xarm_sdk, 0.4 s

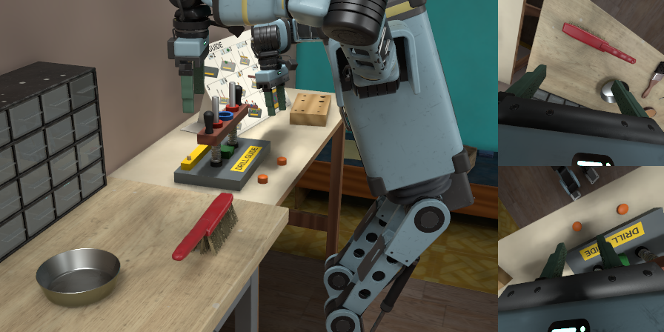R 279 -178 179, -16 9 -98, 45 89 1, 52. L 408 437 405, 0 0 -100, 0 100 0, 110. Base. Camera 181 1633 786, 9 -91 -40, -100 -10 0
right.set_servo_cartesian([279.3, -177.5, 179.4, 179.6, -10.5, 153.3])
right.set_gripper_position(399)
left.set_servo_cartesian([408.1, 437.5, 404.8, -179.9, 0.0, -179.9])
left.set_gripper_position(850)
base.move(0.0, 0.0, 0.0)

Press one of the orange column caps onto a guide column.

right.set_servo_cartesian([269.3, -187.1, 84.8, 180.0, -13.9, 173.2])
left.set_servo_cartesian([408.3, 437.8, 404.3, -179.9, 0.0, -179.9])
base.move(-0.1, -0.1, 0.0)
